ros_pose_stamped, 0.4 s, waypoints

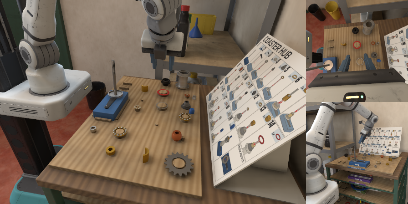R 567 -91 1025, 1 50 -87, 100 -4 -1, 42. Camera 618 -668 1241, -11 84 -52, 99 16 4
pose: {position: {x: 0.5666, y: -0.0907, z: 1.0254}, orientation: {x: -0.697, y: -0.668, z: -0.184, w: 0.183}}
gripper: {position: 0.0421}

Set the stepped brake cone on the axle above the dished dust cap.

pose: {position: {x: 0.6610, y: -0.0823, z: 0.9253}, orientation: {x: -0.698, y: -0.668, z: -0.187, w: 0.180}}
